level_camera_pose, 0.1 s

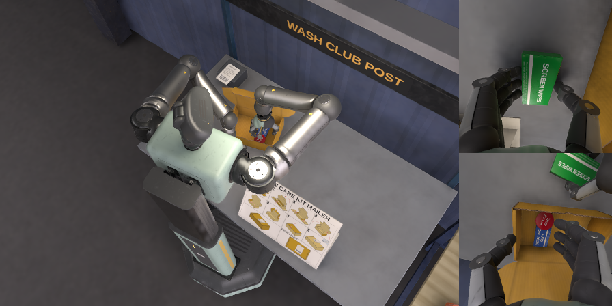R -29 1723 948, -1 100 3, -98 -2 18, 65, tips 0 -43 145, 23 39 147, 0 40 147, -23 39 146. L -159 1843 860, 13 99 -9, 56 0 83, 53, tips 0 40 145, 23 -30 147, 0 -30 147, -23 -31 147. Base. Camera 1864, -10 89 44, 99 11 0
R493931487499600503402498518065t500500500i500500500m500500500r500500500 L460961465513599491556500583053t500500500i500500500m500500500r500500500 B500500500

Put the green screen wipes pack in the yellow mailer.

R502928484497600506400498491064t500501500m500501500 L460961465513599492556500583037t500491499i500505499m500505499r500506499
